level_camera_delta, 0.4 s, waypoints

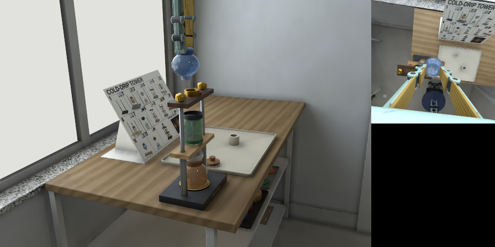R -6 114 1127, -1 100 1, 42 0 91, 47. Camera 546, -1 31 95, 100 3 0

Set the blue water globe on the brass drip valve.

R513487410499500499490
